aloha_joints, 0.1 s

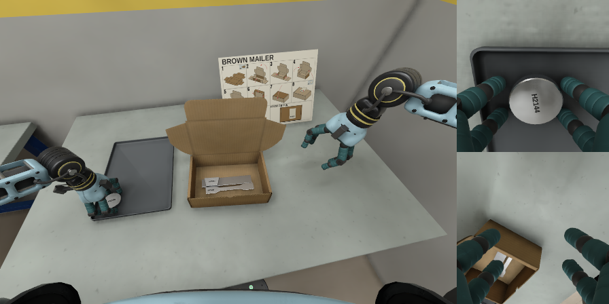R joints 119 70 -121 111 -71 73 1, 441 -263 1029, 3 26 -97, -82 -55 -17, 62, tips 19 -39 131, 19 39 131, -19 39 131, -19 -40 131. L joints 92 87 -119 115 -102 66 40, 361 390 868, 0 0 -100, 99 16 0, 52, tips 19 34 131, 19 -34 131, -19 -34 131, -19 34 131. Torso joints 742. Base. Head 0 52. Camera 127 0 1435, 61 0 -79, 0 -100 0
[1.606, 1.518, -2.074, 2.016, -1.786, 1.150, 0.699, 0.47, 0.019, 0.034, 0.131, 0.019, -0.034, 0.131, -0.019, -0.034, 0.131, -0.019, 0.034, 0.131, 2.082, 1.222, -2.119, 1.945, -1.239, 1.269, 0.018, 0.55, 0.019, -0.039, 0.131, 0.019, 0.039, 0.131, -0.019, 0.039, 0.131, -0.019, -0.040, 0.131, 0.742, 0.000, 0.000, 0.000, -0.001, 0.909]

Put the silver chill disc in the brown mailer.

[1.603, 1.515, -2.076, 2.013, -1.785, 1.147, 0.699, 0.42, 0.019, 0.029, 0.131, 0.019, -0.029, 0.131, -0.019, -0.029, 0.131, -0.019, 0.029, 0.131, 2.081, 1.219, -2.119, 1.943, -1.238, 1.269, 0.018, 0.55, 0.019, -0.039, 0.131, 0.019, 0.038, 0.131, -0.019, 0.040, 0.131, -0.019, -0.040, 0.131, 0.742, 0.000, 0.000, 0.000, -0.001, 0.909]
